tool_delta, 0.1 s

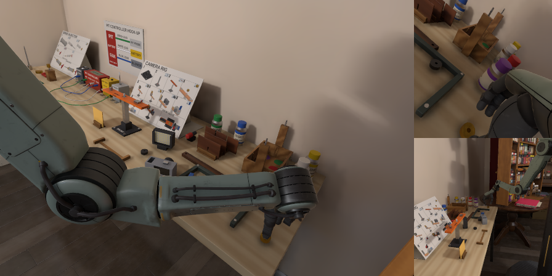R 230 491 416, -1 100 1, 55 0 84, 45, tips 20 24 148, 31 88 150, 8 89 150, -13 48 80. Base. Camera 1354, 6 50 87, 99 -11 0

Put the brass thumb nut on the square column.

R500499504500499500499t500500500i500500500m500499500r500500500 B500500500
